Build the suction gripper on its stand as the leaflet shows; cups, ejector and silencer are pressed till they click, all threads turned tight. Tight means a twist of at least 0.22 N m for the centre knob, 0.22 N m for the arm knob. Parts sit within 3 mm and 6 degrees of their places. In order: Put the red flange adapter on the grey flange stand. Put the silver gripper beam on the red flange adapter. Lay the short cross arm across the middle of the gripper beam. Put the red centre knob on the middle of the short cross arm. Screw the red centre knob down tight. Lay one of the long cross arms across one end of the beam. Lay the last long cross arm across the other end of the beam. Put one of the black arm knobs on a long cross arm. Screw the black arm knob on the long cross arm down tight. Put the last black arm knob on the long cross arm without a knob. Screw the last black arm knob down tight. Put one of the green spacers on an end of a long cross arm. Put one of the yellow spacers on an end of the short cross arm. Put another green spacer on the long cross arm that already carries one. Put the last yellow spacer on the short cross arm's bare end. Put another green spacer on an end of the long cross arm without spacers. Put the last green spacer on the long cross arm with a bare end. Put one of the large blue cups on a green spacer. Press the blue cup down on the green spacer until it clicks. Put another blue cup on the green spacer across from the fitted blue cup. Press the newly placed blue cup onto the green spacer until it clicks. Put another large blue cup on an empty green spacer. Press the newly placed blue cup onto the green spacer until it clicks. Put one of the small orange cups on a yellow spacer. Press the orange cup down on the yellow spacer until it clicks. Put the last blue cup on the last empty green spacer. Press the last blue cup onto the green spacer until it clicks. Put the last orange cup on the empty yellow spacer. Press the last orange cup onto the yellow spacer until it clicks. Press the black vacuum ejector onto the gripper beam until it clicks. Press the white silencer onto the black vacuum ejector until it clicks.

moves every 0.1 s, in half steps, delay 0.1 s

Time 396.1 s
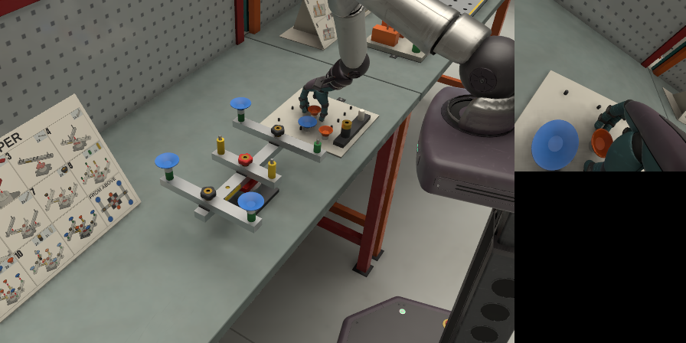C541 R540721573500600500436500577045t515517625i524577625m506577625r490540566l479539560e541593514

Rt500504500i500495500m500495500
Rt500504500i500495500m500495500
Rt500505500i500495500m500495500
Rt500505500i500495500m500495500
Rt500505500i500495500m500495500
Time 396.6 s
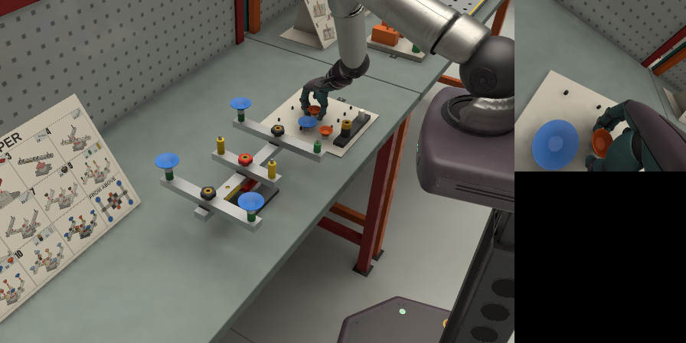C541 R540721573500600500436500577033t515522625i524570625m506570625r490540566l479539560e541593514

Rt500505500i500495500m500495500
Rt500505500i500495500m500495500
Rt500505500i500494500m500495500
Rt500500499i500499500m500495500
Rt500502499i500498499m500500499
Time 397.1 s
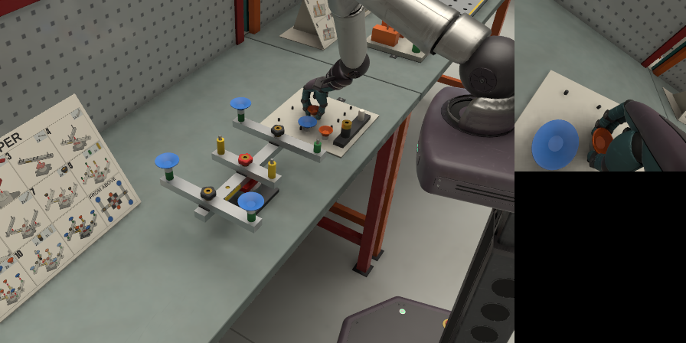C541 R540721573500600500436500577018t515529625i524563626m506562625r490540566l479539560e541593514

Rt501512497i499494498m500497498r500500498l500500499
Rt502522494i498490497m500493497r500500497l501500497
Rt503526491i498487496m499489495
Rm499488495r500500497l501501497
Rt503522492r500500497l501500497
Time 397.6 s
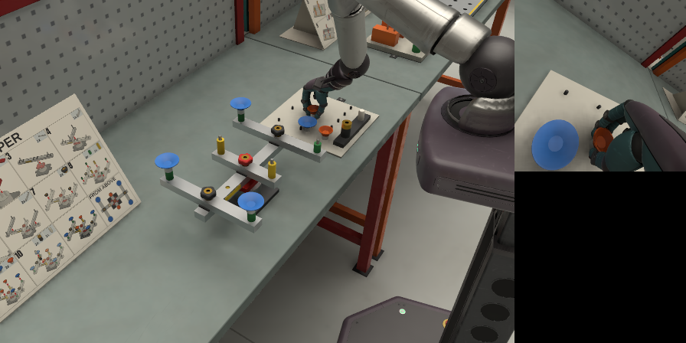C541 R540721573500600500436500577012t515533624i524561625m506561625r490540564l479539558e541593514

Rr500500497
Rr500500497l500500498
hold
Ri497487496r500501497l500500498
R500492498
R498460496l500501498e505468486
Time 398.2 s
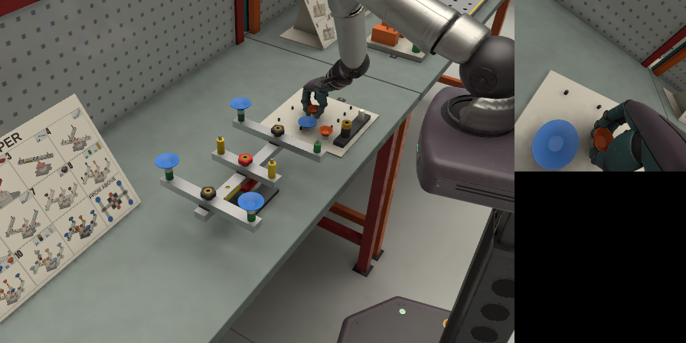C541 R540721572500600500436500577011t514534623i525560625m506560625r491540559l479540554e541593514

R495424492i497487495r499501498e514432473
R482394477502498502500
R467382457
R449386438502496502500t504522492r500502499l500501499
R436394423502496502500
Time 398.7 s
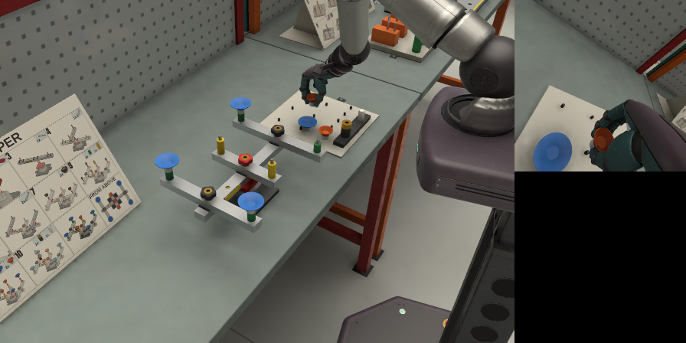C541 R537707570499600500436499577011t514534623i524560625m506560625r490541556l478541552e543581508

R427406412502494502500
R421416406e514424395
R417426401502494502500
R414432399
R412440397502494502500
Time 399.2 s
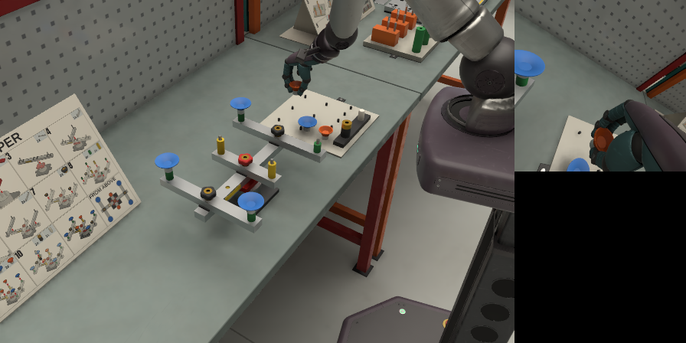C541 R523689554498600502434497575011t515534623i524560625m506560625r490543556l478542551e547563488

R410444395502494504500
R410450393504494504500
R408456391504494504500
R408462391
R406468390502494504500
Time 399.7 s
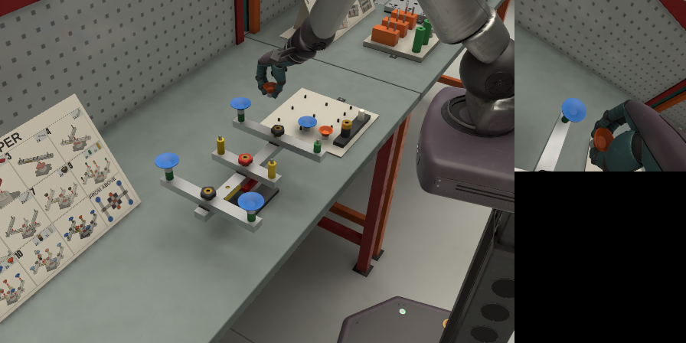C541 R504678533496600504431494572011t515534623i524560625m506560625r490543556l478542551e549556468

R404476388502494504500
R404484388504494504500
R404500388504494504500
R412516395504494504500
R432542418
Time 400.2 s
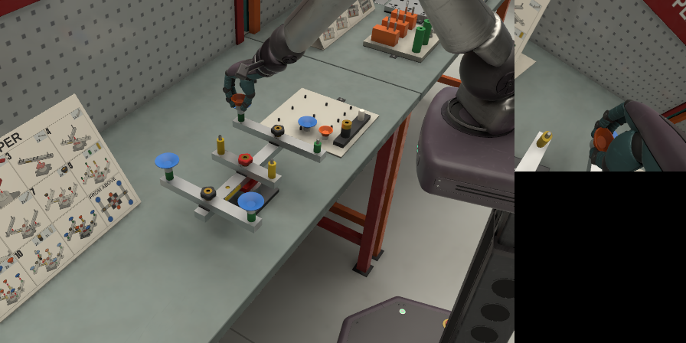C541 R487674514493600505429492570011t515534623i524560625m506560625r490543556l478542551e548558449

R456558446
R478550472
R491530489t505521492m500488494
hold
hold
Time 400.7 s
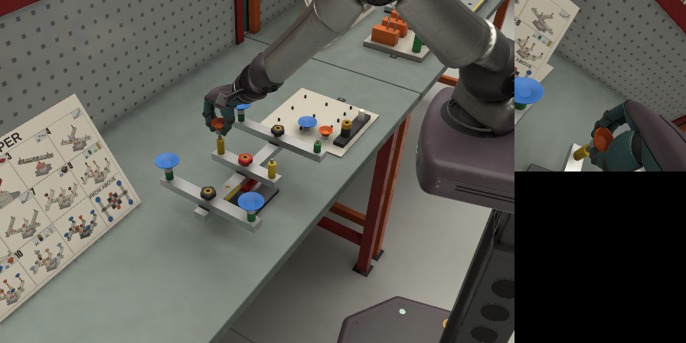C541 R475682500492599507427490568011t515534623i524560624m506560625r490543556l478542551e542568438

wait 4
R504498502
hold
hold
R504502504498500494500
R504504506497500488500
R504506506
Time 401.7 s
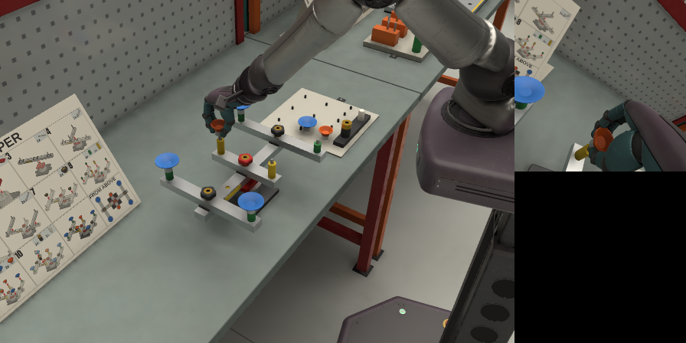C541 R475683500492600506427490568011t516534623i524560624m506560625r490543556l478542551e541568438

R504510504
R504512500
R504514500t502521492i498488496
hold
hold
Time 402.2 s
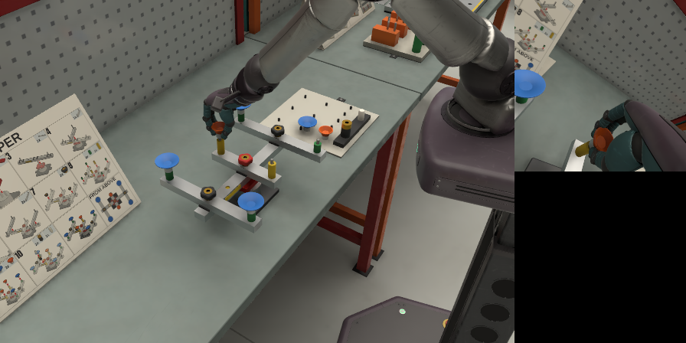C541 R476685501497600505427494568011t516534623i524560624m506560625r490543556l478542551e540568442

hold
hold
R504504502
R504508502t502516495i498491497m499491495
Rt501505499i499497500m500497499
Rt500499500i500501500m500501500
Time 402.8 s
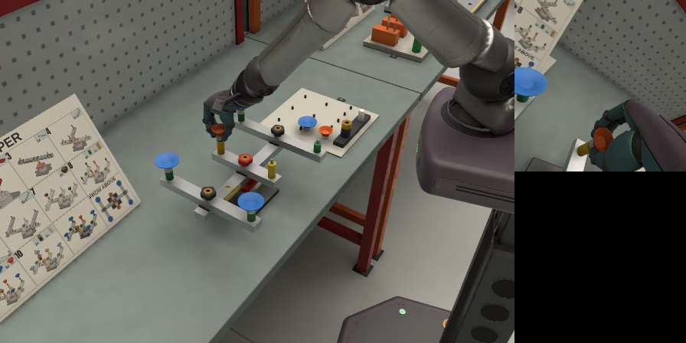C541 R476686501497600505427494568011t515534623i524560624m506560625r490543556l478542551e540569442

R504502502t500497500i500503500m500503500
Rt500496500i500504500m500505500
Rt500483500i500518500m500518500r500498504l500498504
Ri500516500m500516500r500499504l500499503
Rt500488500i499511500m500511500r500498507l501498506
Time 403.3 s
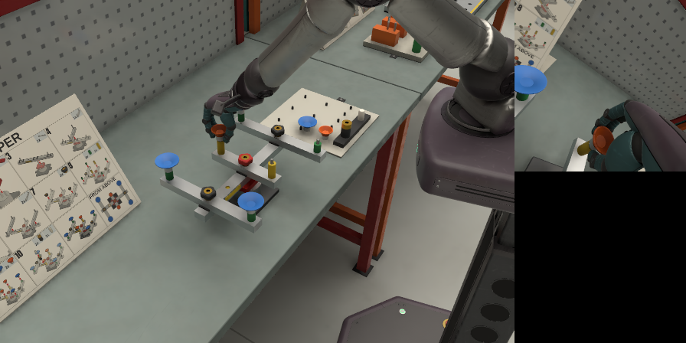C541 R476687501497600505427494568026t515526624i525567625m506567625r490543556l478541552e539569441

Ri499503500r500500504
Rt500499501r500500504l500500503
Rr500500502l500500502
Rr500500502l500500502
hold
Rr500499501
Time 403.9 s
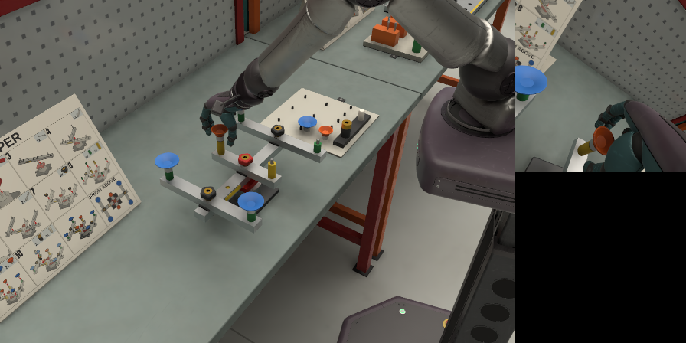C541 R476687501497600505427494568049t515515625i524578625m506578625r490541565l478539559e539569441

Rr500499501
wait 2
R502478502494500498500
R500458502488500495500
R498444506
R495444510
R478462522
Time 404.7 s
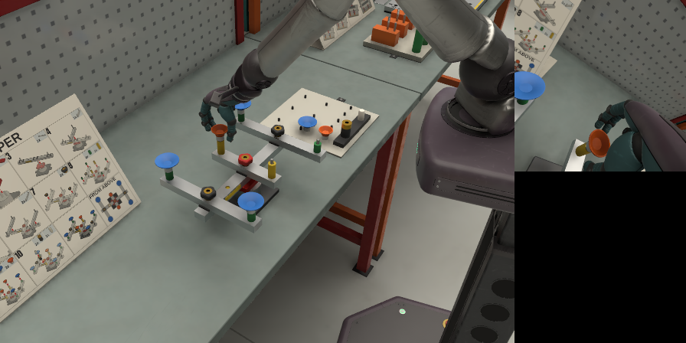C541 R476683501499600501427498568049t515515625i524578625m506578625r490540566l478539559e542564448

R463480535
R465502535
R478514526
R491520513
R498518504
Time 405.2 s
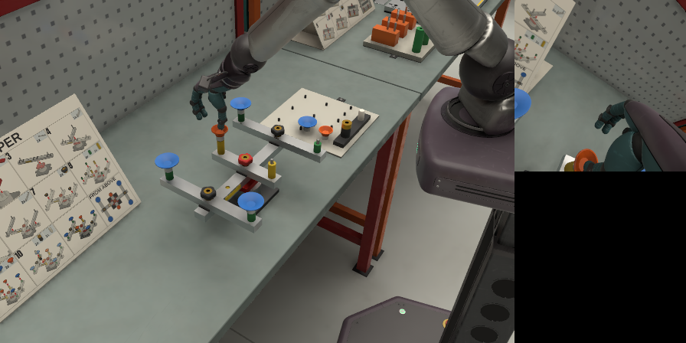C541 R470679506500600500427500568049t515515625i524578625m506578625r490540566l478539559e542562456

R500520504
R500524504
R500522502
R502522498t500502500
R506520498
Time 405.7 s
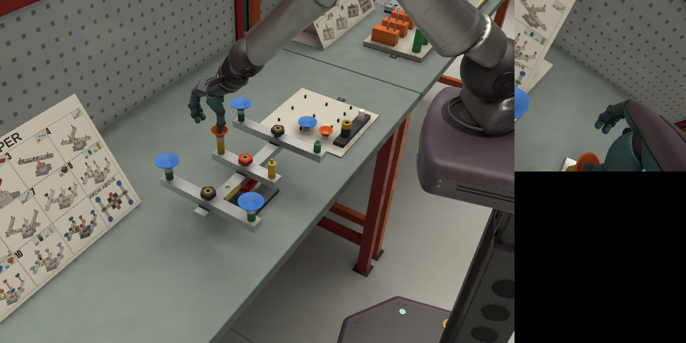C541 R469682507500600500427500568051t515512624i524578625m506578625r490540566l478539559e540565457

R510520499t501504500
R512518503502500500500t501504500
R510514505t501504500
R506498504t501504500
R506482500
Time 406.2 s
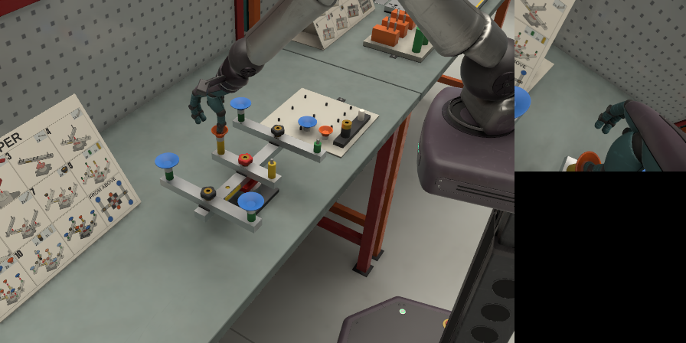C541 R469682506500600499427501568049t515514624i524578625m506578625r490540566l478539559e540564459

R513472493
R522466482
R534478471t499499500
R539498469t499504500i500495500m500496500
R530522474
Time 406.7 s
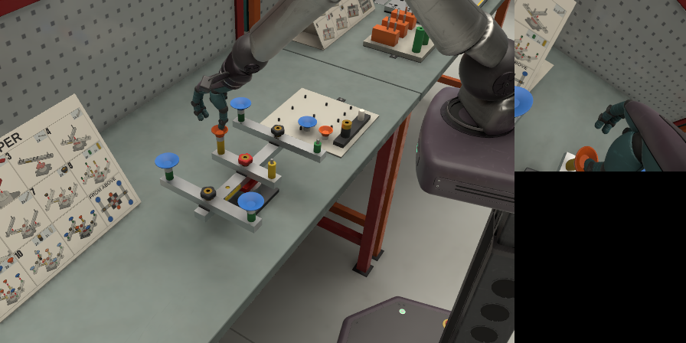C541 R471679505500600500427500568046t516517624i524578625m506578625r490540566l478539559e544561455

R519538485m500496500
R510534495t500503500i500496500m500496500
Rt500498500i500496500m500496500
Ri500496500m500496500
Ri500496500m500496500
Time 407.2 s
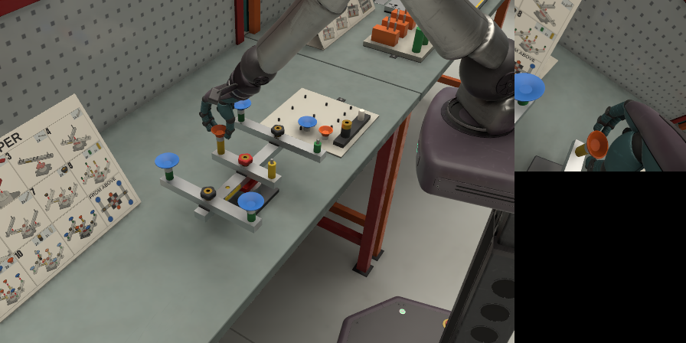C541 R475684501500600500427500568036t515521624i524571625m506572625r490540566l478539559e542564450

Ri500496500m500496500
Ri500496500m500496500
Ri500501500m500496500
Rt500501500i500499500m500501500
R502496500t500506500i500498500m500499500
R502492500t501511499i499495499m500497499r500500497l501500498
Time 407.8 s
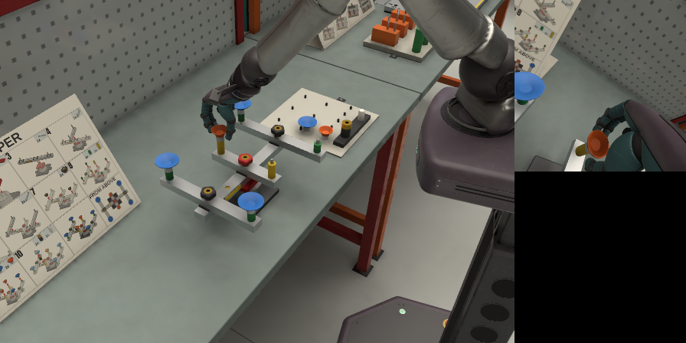C541 R476684501500600500427500568034t515518624i524568625m506567625r490540566l478539559e542564450

Rt501514498i499493498m500494498
Rr500500497l501500497
Rt501513497i499491498m499492497r500500497
Rl500500498
Rr500500497l500500498
Rr500500497l500501498
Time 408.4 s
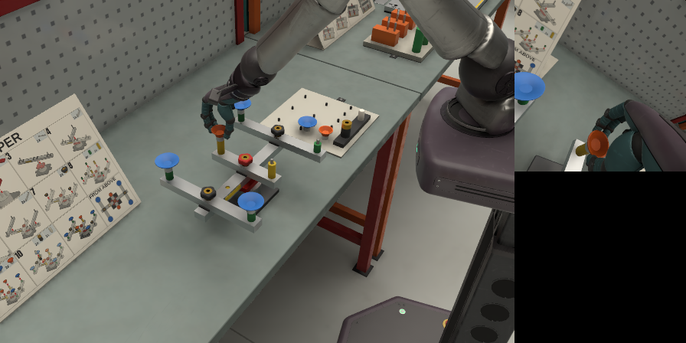C541 R475684501500600500427500568027t515524624i524566625m506566625r490540561l479539555e542564450

hold
Rt500513497r500501498l500501498
Rt500506499i500496499m500496499r500500499l500500499
Rt501500500i500499500m500499500r500500501l500499501
Rt500498500i500502500m500502500
Rt500496500i500504500m500504500
Rt500491500i500512500m500512500r500500502l500500502
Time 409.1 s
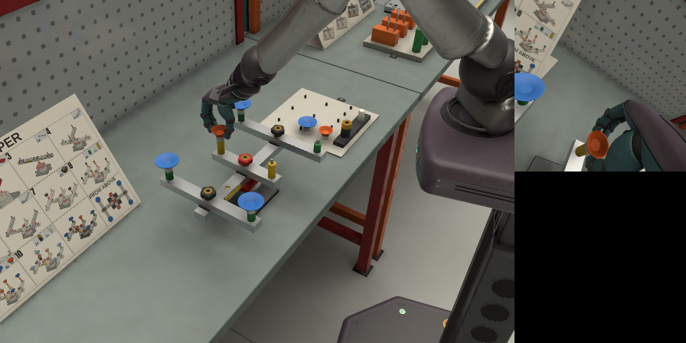C541 R475683501500600500427500568031t515522624i524567626m506567626r491540559l478540554e542564450

Rt500490500i499513499m500513499
Rt500495500i500508500m500509500r500500502l501499503
Rt499500500i500502500m500502500r500500502
Rt500502500l501499502
Ri500499500r500500502l500500502
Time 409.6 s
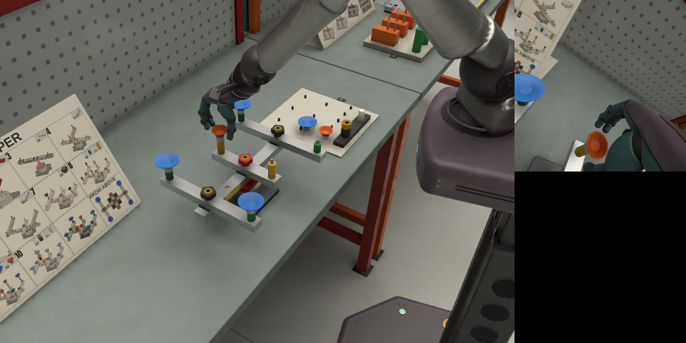C541 R475683501500600500427500568051t515514624i524579626m506580625r491540562l479538558e542563450

Rr500500502
hold
Rr499500502
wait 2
R504470502r500500501
R510444507500502500500
R530432526500510500500e546450524
R554444548500518500500t500494500i500506500m501506500
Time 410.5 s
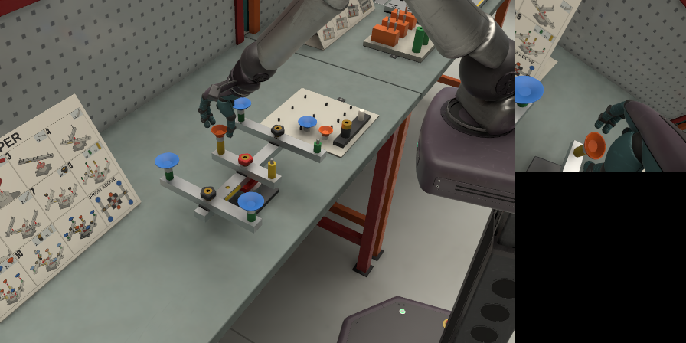C541 R476680501500600500427500568050t515514624i524579626m506579625r490540566l479539559e544561451

R576466574500528500500t500492500i500508500m501508500
R593488590500536500500
R601506596500538500500
R605518598500540500500
R604526600500540500500
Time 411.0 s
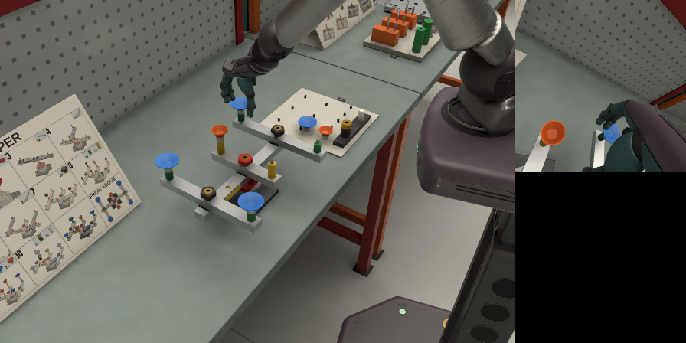C541 R489674514500600500440500580065t515507624i524587626m507587625r490540566l479539559e550555454

R604534600500540500500
R603540598500540500500
R603546596500540500500
R601554596500538500500
R599562592500538500500
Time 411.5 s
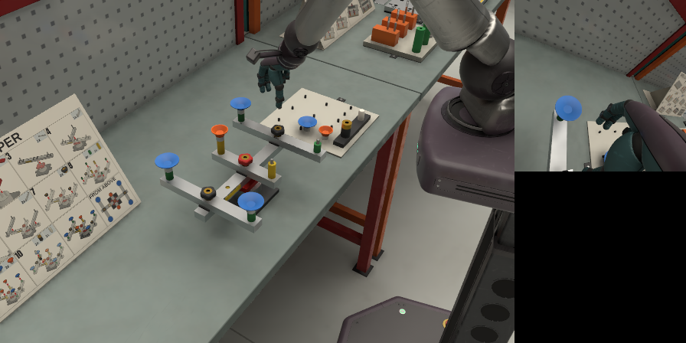C541 R509681533500600500464500593065t515507624i524587626m507587625r490540566l479539559e545559460

R593570590500536500500
R590580583500534500500
R580594575500530500500
R569604564500526500500
R553606546502518500500
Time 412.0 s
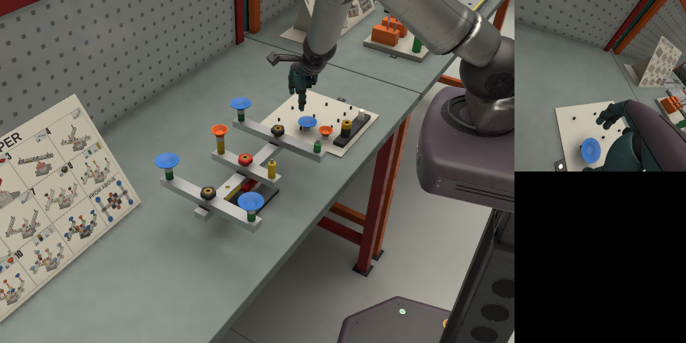C541 R525693549500600499486501599065t515507624i524587626m507587625r490540566l479539559e535572473

R534596531502512500500
R519568514
R510538505
hold
R502504500
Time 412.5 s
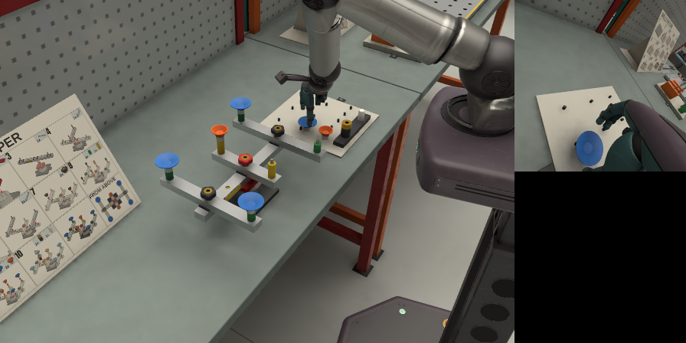C541 R533712557500600500496500600065t515507624i524587626m507587625r490540566l479539559e527588480

hold
hold
hold
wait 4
R502518498
R502538500
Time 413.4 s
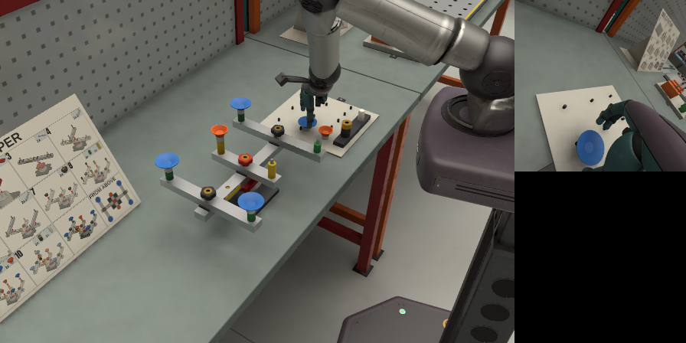C541 R533712557500600500496500600065t515507624i524587626m507587625r490540566l479539559e527589480

R502550500
R502548500e482554499
R502534500
hold
hold
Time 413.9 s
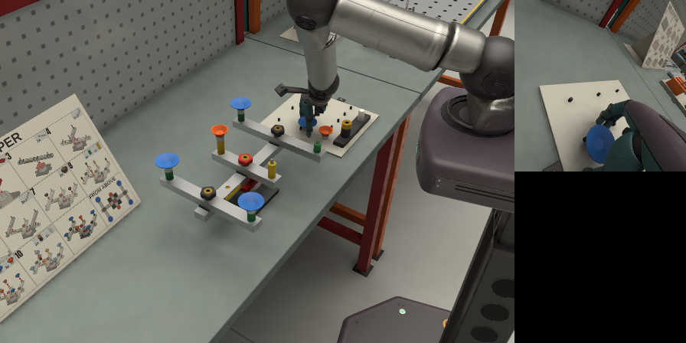C541 R533721557500600500496500600065t515507624i524587626m507587625r490540566l479539559e524597480

Rt500506500i500495500m500495500
hold
Rt500506500m500495500
Rt500505500i500495500m500495500
Rt500504500i500495500m500495500
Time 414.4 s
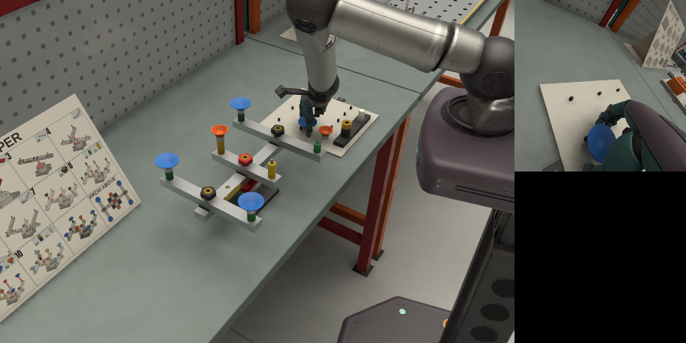C541 R533721557500600500496500600054t515512624i524582626m507582625r490540566l479539559e524598480

Rt500504500i500495500m500495500
Rt500504500i500495500m500495500
Rt500504500i500495500m500495500
Rt500504500i500494500m500495500
Rt500504500i500494500m500494500
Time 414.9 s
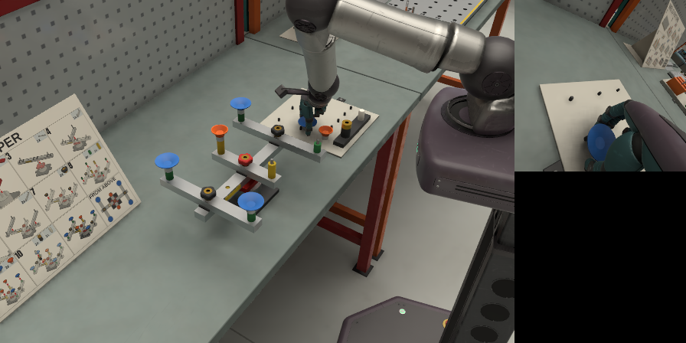C541 R533721557500600500496500600040t515519624i524574626m507574626r490540566l479539559e524598480

Rt500504500i500494500m500495500
Rt500504500i500494500m500494500
Rt500499500i500499500m500494500
Rm500494500
Rm500494500
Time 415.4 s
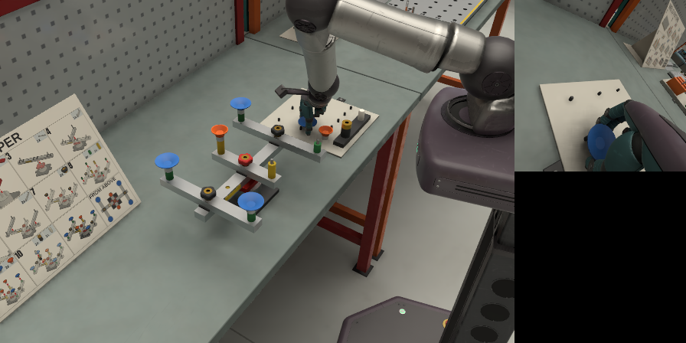C541 R533721557500600500496500600032t515520625i524569626m507565626r490540566l479539559e524598480

Rm500494500
Rt500502500i500498500m500499500
Rt501512498i499494499m499496498r500500499
Rt502523495i499489497m499492496r500500497l501501498
Rt502528492i498487496m499488494
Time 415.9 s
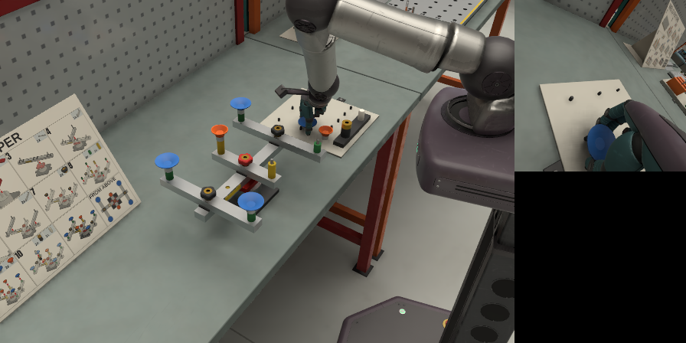C541 R533721557500600500496500600030t515520624i524568626m506561626r490540566l479539559e524598480

Rt501521495i499489497m500491496r500500497l501500497
Rt501514497i499492498m500493497r500500497l500500498
Rl500500498
Rr500500497l500500498
Rl500501498
Rr500501497l500501498
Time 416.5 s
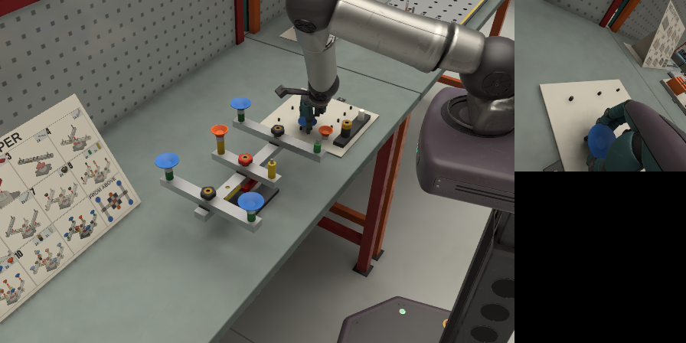C541 R533721557500600500496500600024t515524623i524566625m506560624r490540561l479539555e524598480

hold
R502494500r500501498l500501498
R502470496
R503440490500502500500
R502414468500508500500t501514497r500501499l500501499
R502402444500512500500
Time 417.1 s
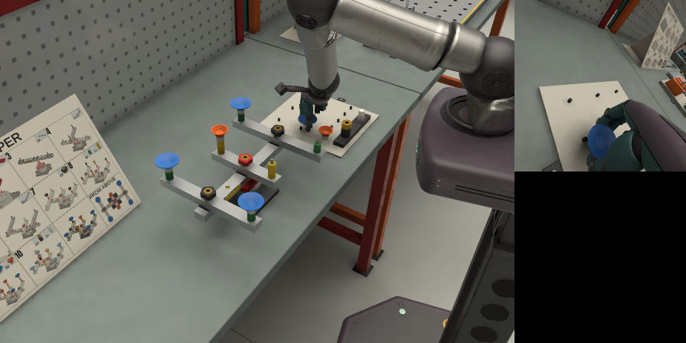C541 R533718557500600500496500600024t515524623i524566625m506560624r490541557l478541552e525595479

R504402420500516502500
R504408404500520502500t501517496i498491498m500492497r499501499
R504414394500522502500t501520495i498489497m499491496
R505420388500522500500t501522495i498488497m499490496r500501499
R505426384502524500500
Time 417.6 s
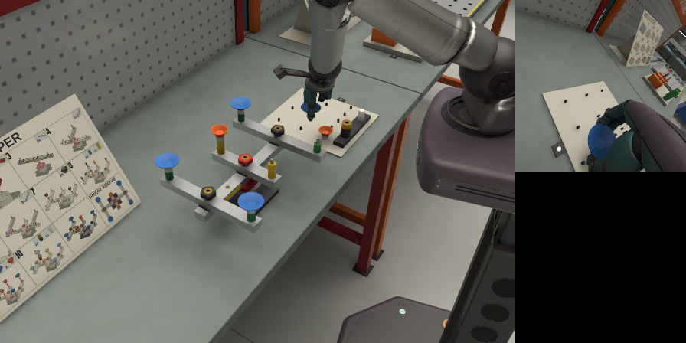C541 R533699542499600501507499600023t515525623i523566625m506560624r490542556l478542551e531578461

R505432382502524500500
R504438378502526500500e573462361
R504444378500526500500e580468372
R504456378500526500500e581478382
R505474386500524500500e572492395
